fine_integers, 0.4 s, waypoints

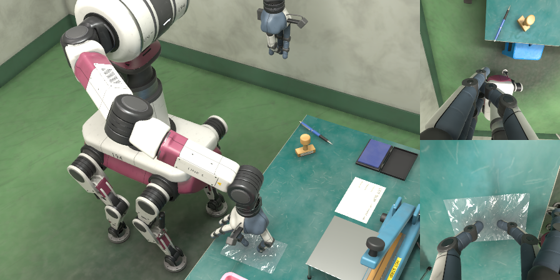R 705 -378 18, 0 0 -100, -100 -7 0, 24, tips 0 -21 145, 23 102 129, 0 20 146, -23 102 129. L 517 120 243, 0 0 -100, 0 -100 0, 0, tips 0 -14 142, 23 -9 156, 0 -26 158, -23 -9 156. Camera 1226 -1113 1268, -46 56 -69, 83 54 -12
70534,-37835,1778,-22904,21457,25,2404,0,-2145,14458,2303,10241,12877,0,2029,14626,-2303,10242,12877,51724,11950,24317,31410,-5,7,0,0,-1390,14235,2303,-943,15563,0,-2640,15781,-2303,-943,15563

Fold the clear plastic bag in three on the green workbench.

68335,-37858,1402,-22752,21689,-15,2518,0,-2245,14558,2303,10249,12868,0,2102,14735,-2303,10250,12868,51751,11930,24331,31410,-7,10,0,0,-3073,12704,2303,-897,15538,0,-1677,15679,-2303,-897,15538
